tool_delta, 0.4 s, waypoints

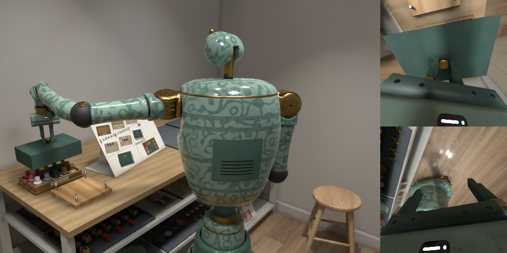R 339 882 1638, 0 100 0, 99 0 10, 110. L -601 544 1381, 1 100 1, -88 1 -47, 23. Base. Camera 1573, 1 32 95, 100 -2 0

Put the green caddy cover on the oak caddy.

R501500501500500500500 L517507532500500499490 B500500500
